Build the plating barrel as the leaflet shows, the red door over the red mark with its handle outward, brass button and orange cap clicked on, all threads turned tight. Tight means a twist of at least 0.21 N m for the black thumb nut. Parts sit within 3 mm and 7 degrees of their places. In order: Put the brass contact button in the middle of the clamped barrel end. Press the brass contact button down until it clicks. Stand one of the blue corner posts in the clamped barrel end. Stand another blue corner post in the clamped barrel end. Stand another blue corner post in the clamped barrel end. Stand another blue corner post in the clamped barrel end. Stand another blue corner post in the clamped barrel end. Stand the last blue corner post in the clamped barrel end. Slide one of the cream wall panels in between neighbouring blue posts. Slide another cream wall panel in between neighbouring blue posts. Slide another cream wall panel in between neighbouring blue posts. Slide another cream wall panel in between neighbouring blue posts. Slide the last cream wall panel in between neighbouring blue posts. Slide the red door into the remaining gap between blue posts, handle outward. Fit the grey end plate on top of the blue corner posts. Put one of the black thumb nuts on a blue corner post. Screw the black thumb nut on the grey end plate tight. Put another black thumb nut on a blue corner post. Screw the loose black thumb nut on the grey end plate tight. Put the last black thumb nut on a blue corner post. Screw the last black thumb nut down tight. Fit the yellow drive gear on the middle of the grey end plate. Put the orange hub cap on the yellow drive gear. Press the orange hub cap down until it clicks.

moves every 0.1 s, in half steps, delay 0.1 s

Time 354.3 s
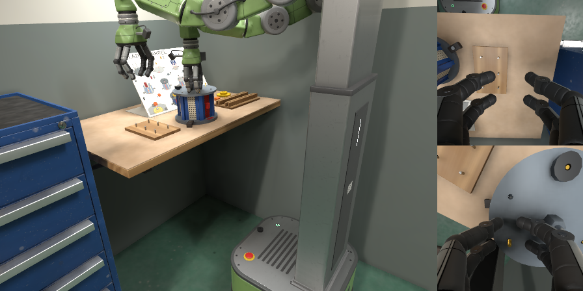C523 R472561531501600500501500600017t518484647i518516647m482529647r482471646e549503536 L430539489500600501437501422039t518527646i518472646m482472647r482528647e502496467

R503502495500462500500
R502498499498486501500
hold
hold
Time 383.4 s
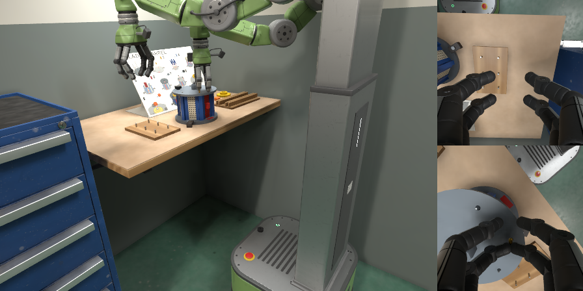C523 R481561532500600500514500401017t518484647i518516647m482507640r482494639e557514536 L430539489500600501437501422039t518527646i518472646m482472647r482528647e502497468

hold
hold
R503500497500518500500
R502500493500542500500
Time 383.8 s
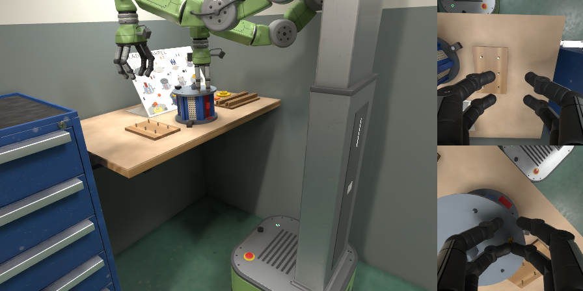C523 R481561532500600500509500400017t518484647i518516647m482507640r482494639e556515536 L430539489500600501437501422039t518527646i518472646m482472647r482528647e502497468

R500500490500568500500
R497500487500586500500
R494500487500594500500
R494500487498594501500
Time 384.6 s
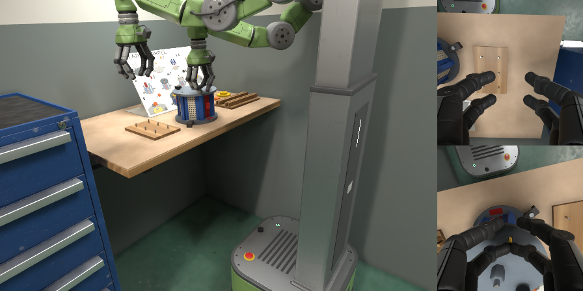C523 R479561528500600500421500438017t518484647i518516647m482506639r482493640e554516535 L430539489500600501437500422039t518527646i518472646m482472647r482528647e502497468

R500500497500502500500
hold
hold
R500500497498518501500
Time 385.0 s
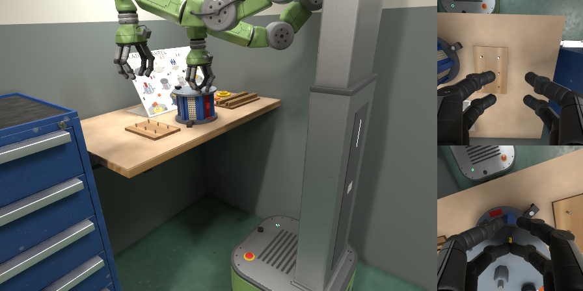C523 R479561528500600501418501443017t518484647i518516647m482506639r482493640e553516535 L430539489500600501437500422039t518527646i518472646m482472647r482528647e502497468

R496500495498540501500
R491500495500566500500
R489500496500584500500
R486500498500594500500
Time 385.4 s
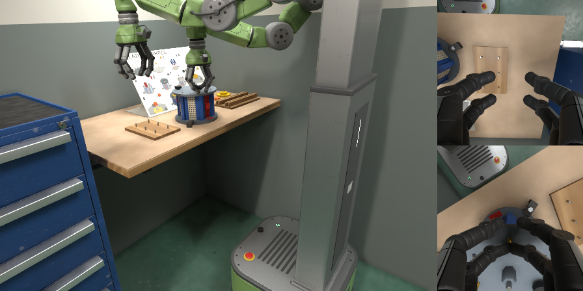C523 R478561528500600500406500467017t518484647i518516647m482505639r482493640e552516535 L430539489500600501437500422039t518527646i518472646m482472647r482528647e502497468

R484500500498594501500
R488500502498578501500
R491498502498556501500
R496498501500530500500
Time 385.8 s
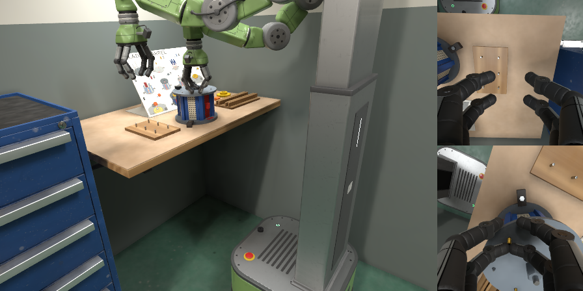C523 R475562528500600500404500529017t518484647i518516647m482505639r482492640e550517535 L431538489500600501437500422039t518527646i518472646m482472647r482528647e502497468

R497498500501512502500
hold
hold
R496498501498526501500
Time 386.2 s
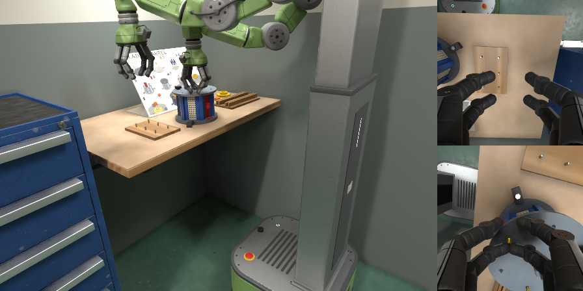C523 R475562528501600500410500543017t518484647i518516647m482505639r482492640e549517535 L430539489500600501437500422039t518527646i518472646m482472647r482528647e502497468

R493498503498550501500
R493500503500542500500
hold
hold
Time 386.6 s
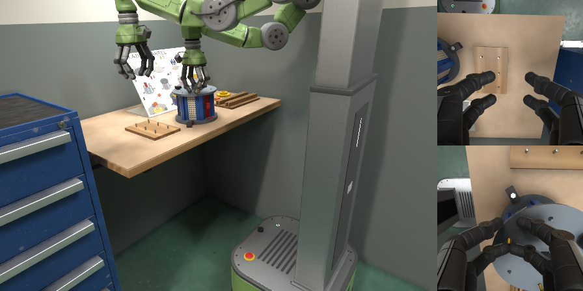C523 R474562528501600500422501563017t518484647i518516647m482505639r482492640e548516535 L430539489500600501437500422039t518527646i518472646m482472647r482528647e502497468

hold
Rm500514503r500489500
Rm500513502r500491498
Rr500491498
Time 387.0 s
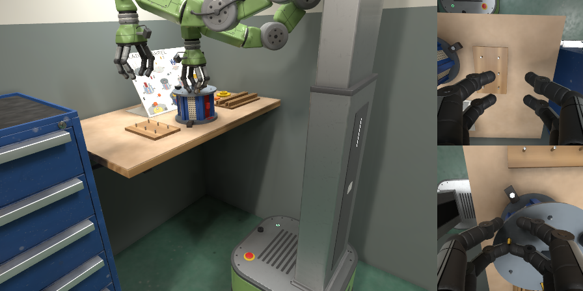C523 R474562528501600500423501564017t518484647i518516647m482507639r482490639e548516535 L430539489500600501437500422039t518527646i518472646m482472647r482528647e502497468

Rm500516503r500486501
Rm500516504r500485505
Rm500512505r500491505
Rr500497504
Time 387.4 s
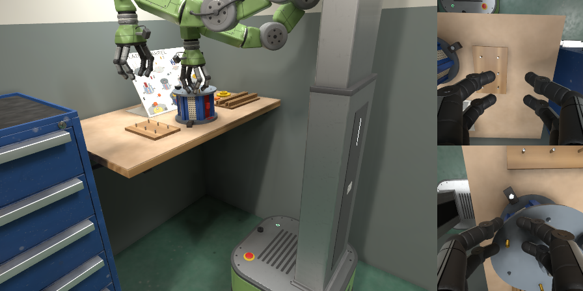C523 R473562528501600500423501564017t518484647i518516647m482526643r482474641e548516535 L430539489500600501437501422039t518527646i518472646m482472647r482528647e502497467

Rm500501502r500499504
R503498500r500498503
hold
Rr500499501
hold
R503498500501496502500
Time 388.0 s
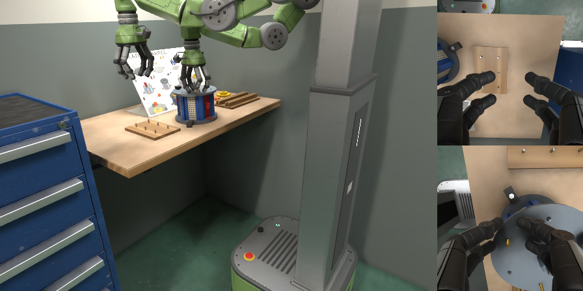C523 R473562528501600500423501564017t518484647i518516647m482530646r482471646e548516535 L430539489500600501437501422039t518527646i518472646m482472647r482528647e502497468

R506494498501476502500
R511492494500452500500
R515494493500420500500
R519498495500396500500
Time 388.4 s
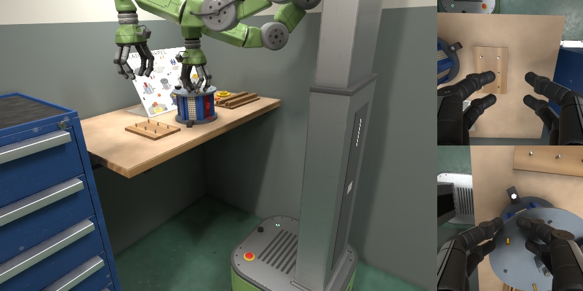C523 R474561528500600500413500550017t518484647i518516647m482529646r482471646e549516535 L430539489500600501437501422039t518527646i518472646m482472647r482528647e502497467

R522498498500384500500
R521498501499382498500
R521500507499382498500
R519500511500382500500
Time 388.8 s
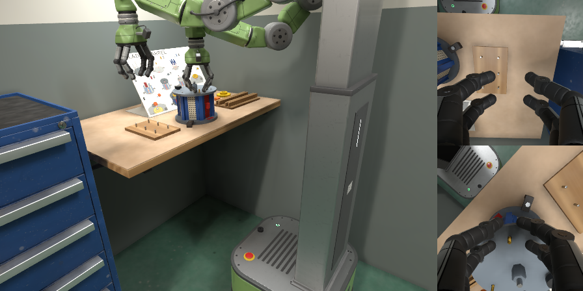C523 R478560527500600500403500474017t518484647i518516647m482529646r482471646e552517535 L430539489500600501437501422039t518527646i518472646m482472647r482528647e502497468

R516500513500380500500
R511498514500380500500
R508498517500382500500
R507500518500382500500
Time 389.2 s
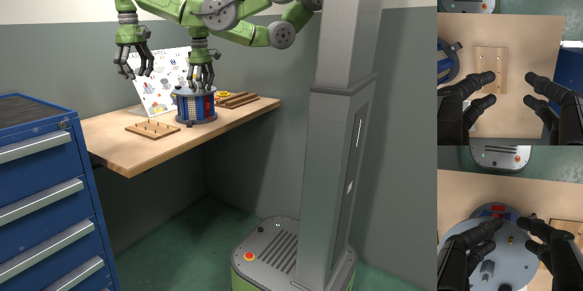C523 R480561530500600500456500410017t518484647i518516647m482529646r482471646e555516536 L430539489500600501437501422039t518527646i518472646m482472647r482528647e502497468

R504500517500382500500
R499500518500382500500
R494502518501382502500
R493504513500384500500
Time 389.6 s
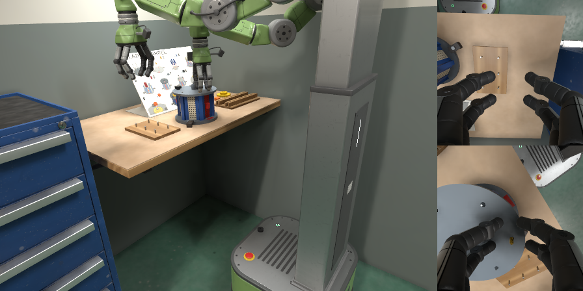C523 R481561533500600500538500407017t518484647i518516647m482529646r482471646e556514537 L430539489500600501437501422039t518527646i518472646m482472647r482528647e502497468

R492502509500404500500
R495502507500430500500
R498502504501462502500
hold
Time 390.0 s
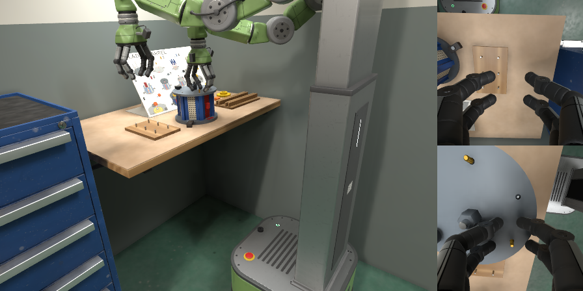C523 R479562536501600500588499452017t518484647i518516647m482529646r482471646e554512537 L430539489500600501437501422039t518527646i518472646m482472647r482528647e502497468

hold
hold
R504498499
R504496499
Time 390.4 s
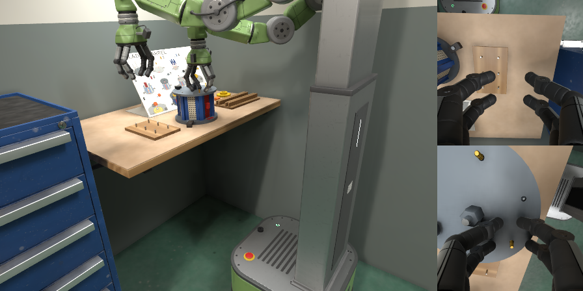C523 R479562536500600500591500458017t518484647i518516647m482529646r482471646e555512537 L430539489500600501437501422039t518527646i518472646m482472647r482528647e502497467

hold
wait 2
Rm500490502r500510502
Rm500480494r500520494
Rm500480494r500520494
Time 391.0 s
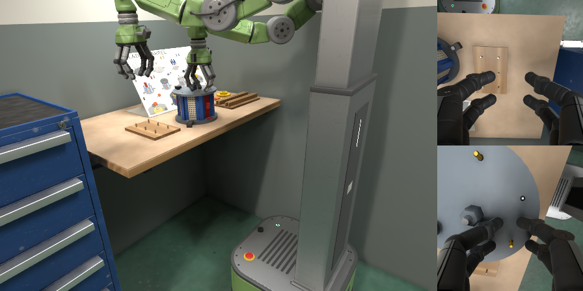C523 R479562536500600500591500458017t518484647i518516647m482528647r482472647e555512537 L430539489500600501437501422039t518527646i518472646m482472647r482528647e502497468

Rm500480493r500520493
Rm500482491r500518491
Rm500482490r500518490
Rm500482489r500517489
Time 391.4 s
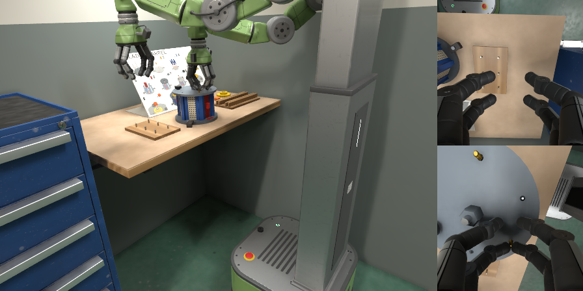C523 R479561536500600500591500458017t518484647i518516647m482508641r482494641e555512537 L430539489500600501437501422039t518527646i518472646m482472647r482528647e502497468

Rr500517489
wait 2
R506500498500520500500
R507500497500542500500
R509500492500568500500
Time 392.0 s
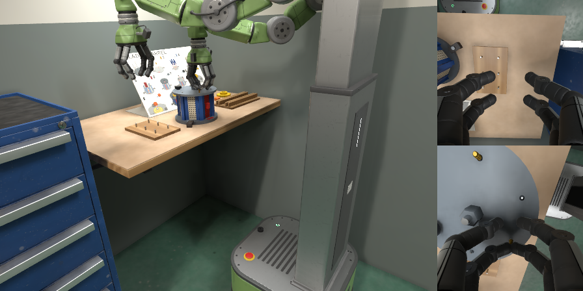C523 R479561535500600500588500453017t518484647i518516647m482507640r482495640e555512537 L430539489500600501437501422039t518527646i518472646m482472647r482528647e502497468

R510502490500586500500
R510502487500596500500
R507500487500594500500
R506502488500578500500
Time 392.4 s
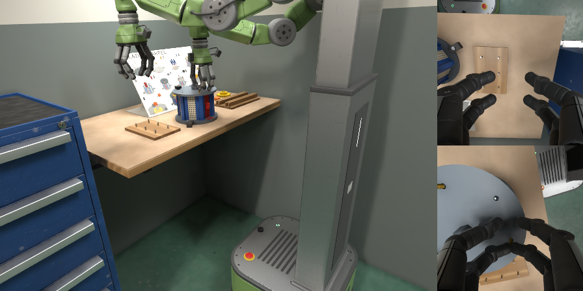C523 R481561534500600500550500414017t518484647i518516647m482507640r482495640e556514537 L430539489500600501437501422039t518527646i518472646m482472647r482528647e502497468

R504502492500558500500
R503500495500532500500
hold
R502500499499502498500
